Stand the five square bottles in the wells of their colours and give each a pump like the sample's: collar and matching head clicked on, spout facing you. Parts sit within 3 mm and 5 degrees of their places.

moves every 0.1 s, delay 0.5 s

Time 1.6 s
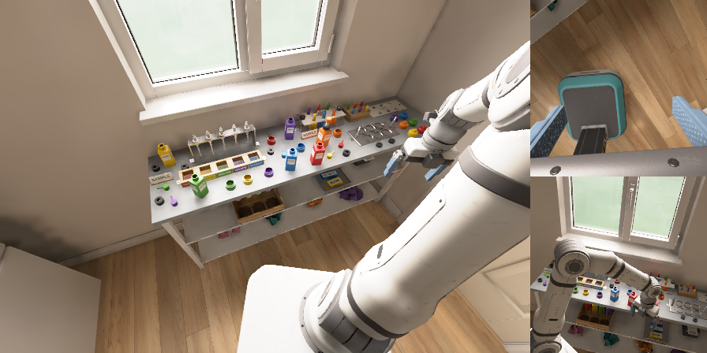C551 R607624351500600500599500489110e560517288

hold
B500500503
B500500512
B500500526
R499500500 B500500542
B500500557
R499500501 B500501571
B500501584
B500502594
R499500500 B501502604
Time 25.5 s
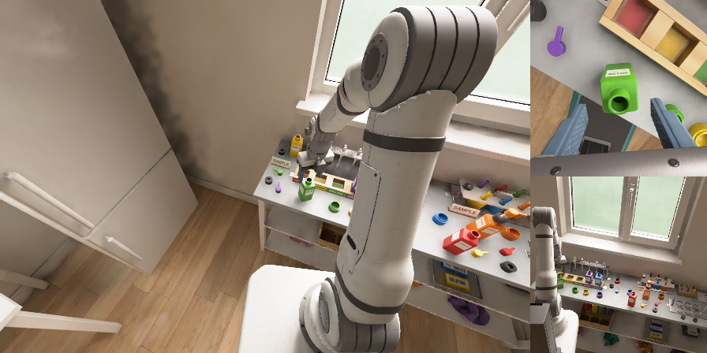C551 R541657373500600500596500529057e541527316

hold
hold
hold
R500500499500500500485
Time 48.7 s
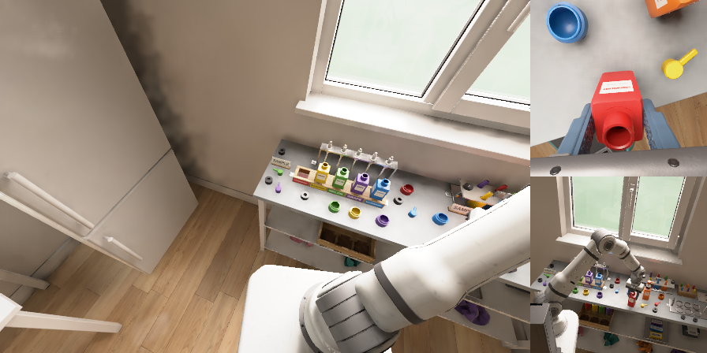C551 R666668319500600500581500441046e607543293

R462474522500497500500
R450477529499496500500
R446480531500495500500
R445483531500495501500
R444484531500496501500
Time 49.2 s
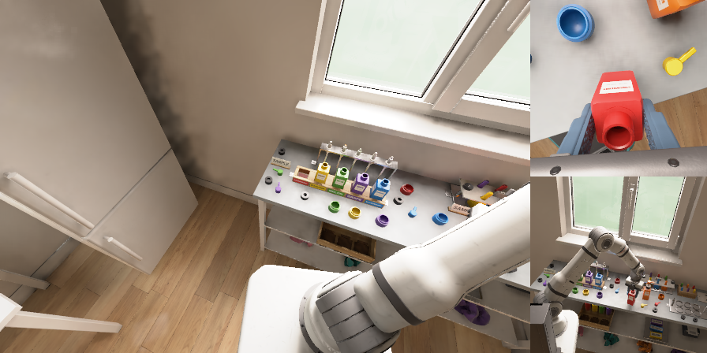C551 R662661322500600500581500442045e602538293

R444485531500496501500
R444485531500495501500
R444485531500495501500
R444485532501496501500
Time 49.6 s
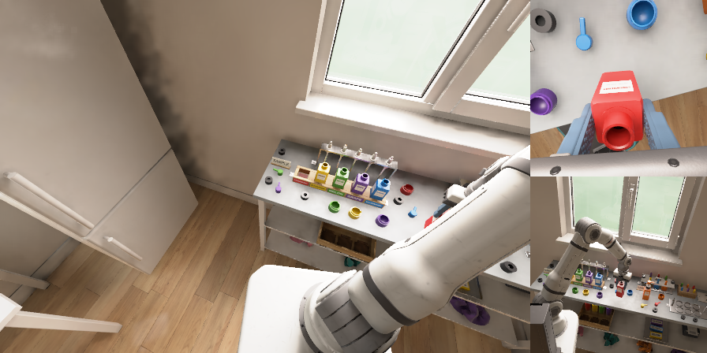C551 R644654332501600500585499447045e590531295

R444485532501496501500
R445485532500495500500
R444485532500495500500
R444485533501495501500
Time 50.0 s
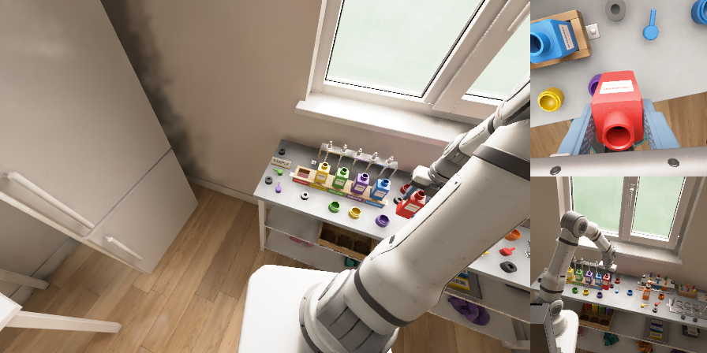C551 R617647347500600499588499453045e572524298

R444485532501496501500
R444485533500495501500
R444487534500495501500
R445490535500494501500
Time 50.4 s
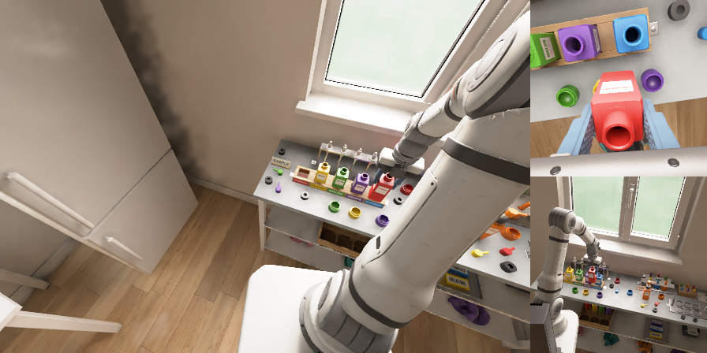C551 R597641358501600500591499458045e563521299

R446493536500494501500
R447498537500494501500
R454512535501498501500
R464528531501501500500
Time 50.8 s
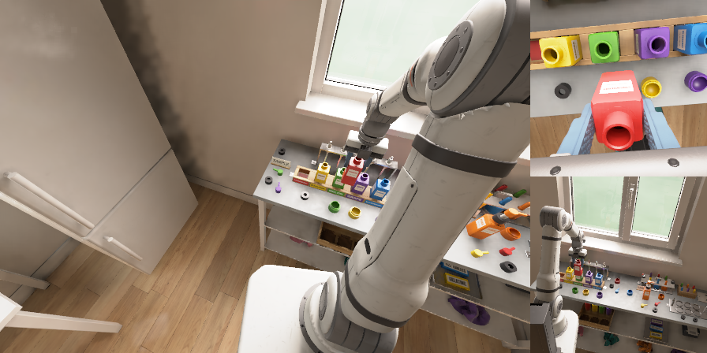C551 R570634373500600500594500465045e551520302

R477543526500505500500
R487551522500506501500
R495545515501505501500
R499531508501503500500
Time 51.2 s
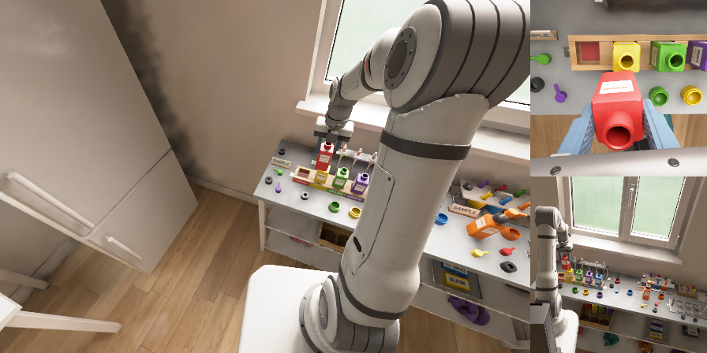C551 R551633386500600500596500472045e546523308

R500516503
R500507501500501500500
hold
hold
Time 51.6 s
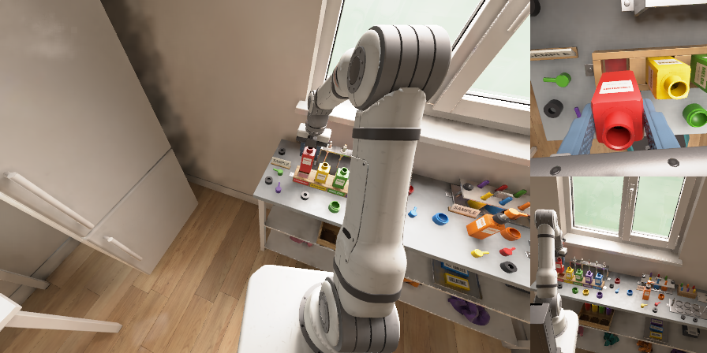C551 R542653397500600500594500465045e542534326

hold
R500503500
R500507500
R500509500
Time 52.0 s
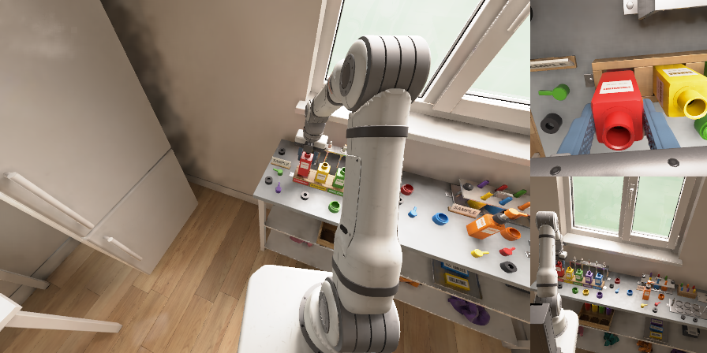C551 R542657398500600500593500464045e541537329

R499507501
R500504498
R501502496
R501502499
R499502503
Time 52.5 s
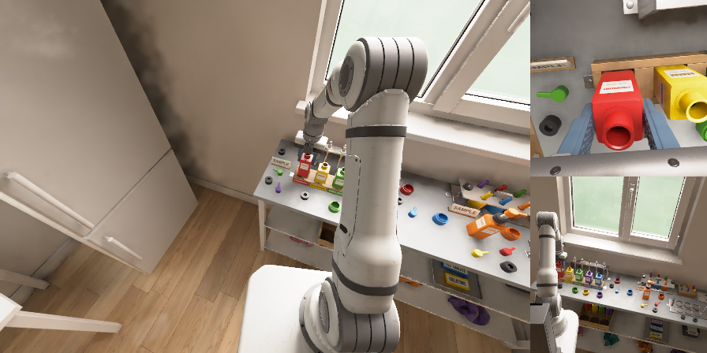C551 R542660398500600500593500464045e541538330

R499506502
R500511499
R501513499
R500511499
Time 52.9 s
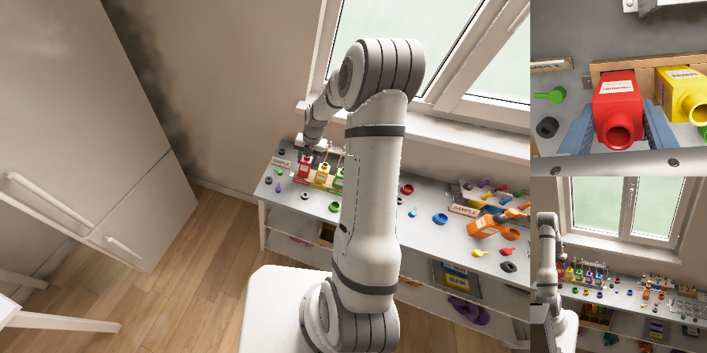C551 R542661397500600501593500464045e541538330

R500506499
hold
R500500500
hold
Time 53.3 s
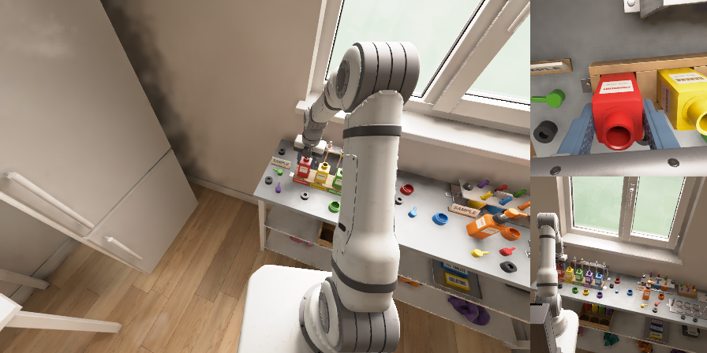C551 R542665398500600500593500464045e541540333

R500500500500500500517
hold
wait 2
R500498500
R500488500
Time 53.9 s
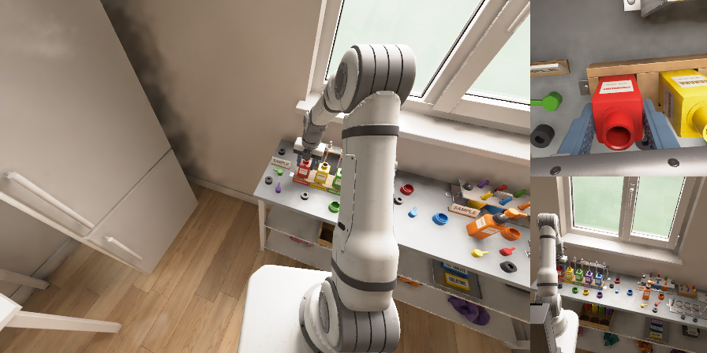C551 R542667398500600500593500464045e541541334

R500476500
R501466501
R506461504502500499500
R523466516504500498500
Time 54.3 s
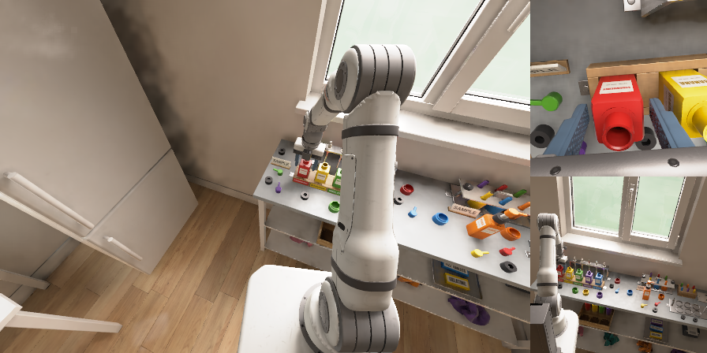C551 R542667398500600500593500464062e541541334

R541474529506500497500
R551482537508500497500
R551487536509500497500
R540492527507500497500
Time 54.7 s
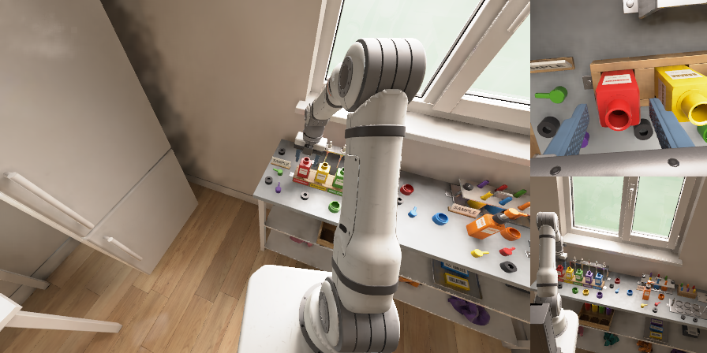C551 R542656398500600501593500464062e542535327

R528499519505500497500
R514502511
hold
hold
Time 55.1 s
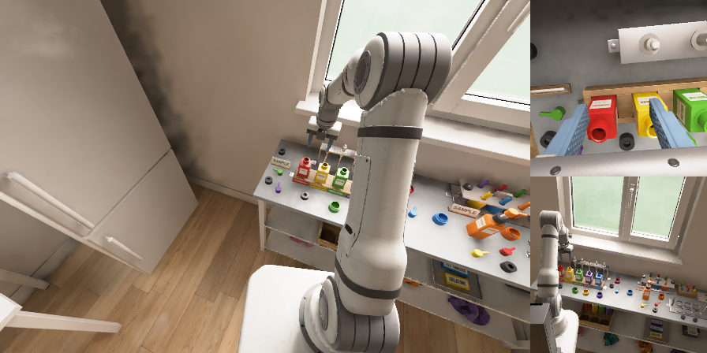C551 R559646410504599510593500464062e549536328

hold
R500505500500500500463
R500511501
R500517501
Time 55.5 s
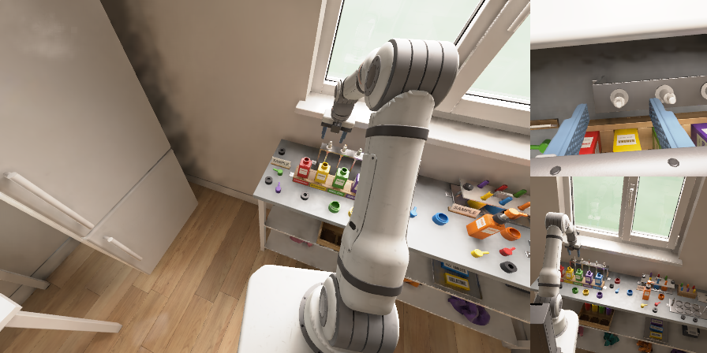C551 R569645417506599516593500464062e552538330

R500518500
R500517499
R500514500
R500508500
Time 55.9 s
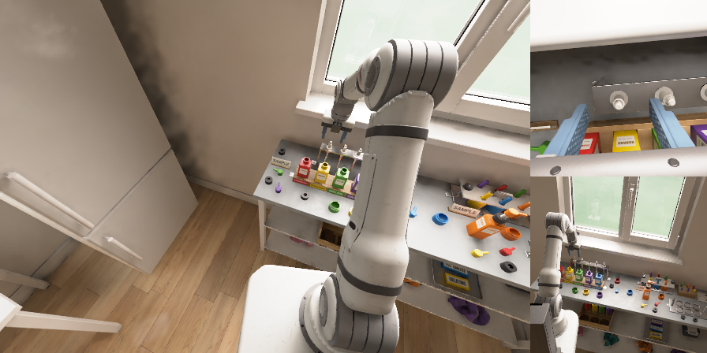C551 R569646417507598516593500464062e552539330

hold
hold
hold
hold
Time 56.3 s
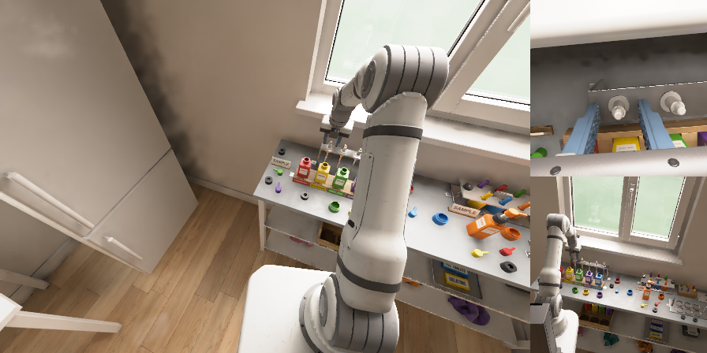C551 R569654417507599516593500464030e553542334

R500500500500500500484
hold
hold
hold
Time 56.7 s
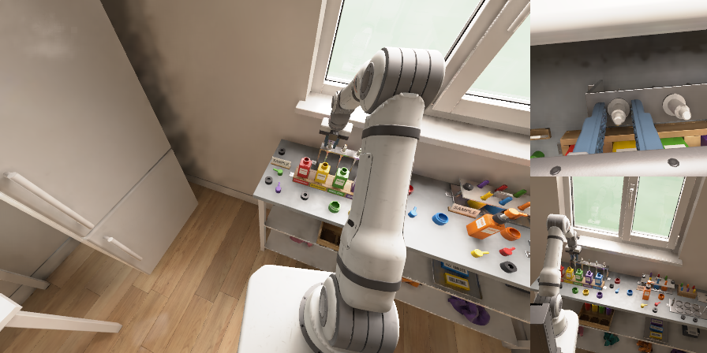C551 R569655417507598516593500464025e553542334

hold
R500500499500500500496
R500495499
R500486500
R500471501
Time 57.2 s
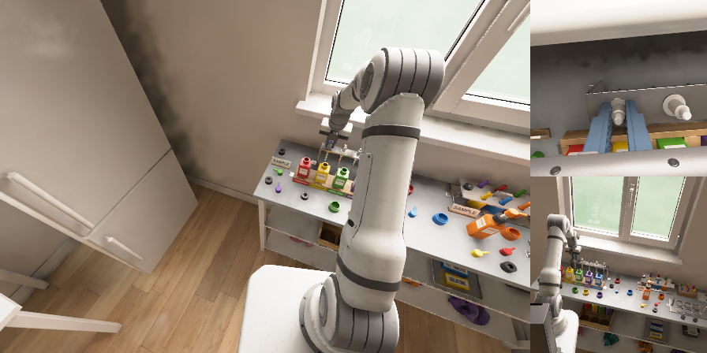C551 R569655417507598516593500464013e553543334

R500457500
R500448500
R500446500
R499453499
R497465498
R483478488
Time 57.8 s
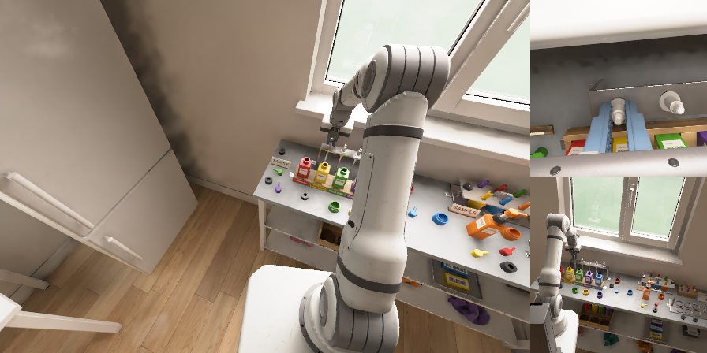C551 R569647417507598516593500464013e552538330

R461488473
R447494463
R449498464
R461502472
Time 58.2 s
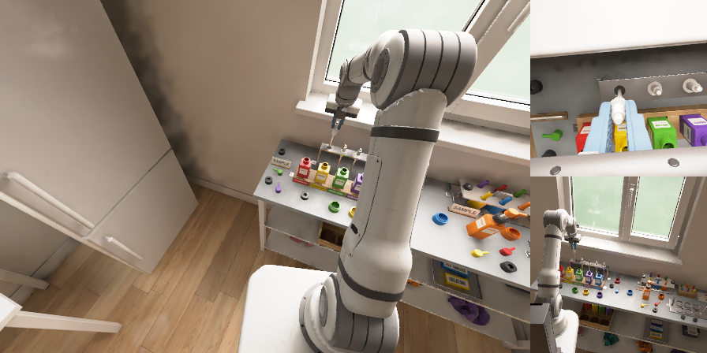C551 R569626417507598516593500464013e551532323

R473504481
R484504489
R492502495
hold
